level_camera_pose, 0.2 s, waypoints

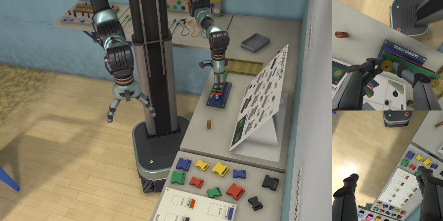R -177 780 830, 0 100 0, 98 0 19, 126, tips 0 -75 146, 12 74 147, -12 74 147. L 163 982 1222, 0 100 0, -4 0 100, 17, tips 0 18 145, 12 -16 146, -12 -16 146. Base. Camera 1102, -5 68 73, 100 8 0
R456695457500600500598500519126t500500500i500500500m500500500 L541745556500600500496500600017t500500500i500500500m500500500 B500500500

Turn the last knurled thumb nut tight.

L541745555500600500577500564002t500480490i500516494m500515494
